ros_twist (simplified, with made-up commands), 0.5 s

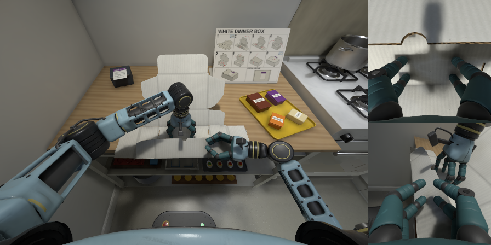R 374 -102 908, 28 90 -32, 94 -20 26, 12, tips 19 -14 131, 19 14 131, -19 15 131, -19 -14 131. L 469 11 856, 0 0 -100, 0 100 0, 76, tips 18 46 131, 19 -46 131, -19 -46 131, -19 46 131. Base. Head 0 52. Camera 123 -1 1373, 62 0 -79, 0 -100 0

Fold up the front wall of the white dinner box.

right_twist: {linear: {x: -0.002, y: 0.002, z: 0.001}, angular: {x: 0.01, y: -0.01, z: 0.00}}
right_gripper: {position: 0.012}
right_thumb: {thumb_x: 0.000, thumb_y: 0.000, thumb_z: 0.000}
right_index: {index_x: 0.000, index_y: 0.000, index_z: 0.000}
right_middle: {middle_x: 0.000, middle_y: -0.008, middle_z: -0.002}
right_ring: {ring_x: 0.000, ring_y: 0.000, ring_z: 0.000}
left_twist: {linear: {x: 0.000, y: 0.000, z: 0.000}, angular: {x: 0.00, y: 0.00, z: 0.00}}
left_gripper: {position: 0.071}
left_thumb: {thumb_x: 0.002, thumb_y: -0.001, thumb_z: 0.001}
left_index: {index_x: 0.000, index_y: 0.006, index_z: 0.002}
left_middle: {middle_x: 0.000, middle_y: 0.002, middle_z: 0.000}
left_ring: {ring_x: 0.000, ring_y: -0.004, ring_z: 0.002}
cmd_vel: {linear: {x: 0.000, y: 0.000}, angular: {z: 0.000}}
head: {pan: 0.00, tilt: 0.00}
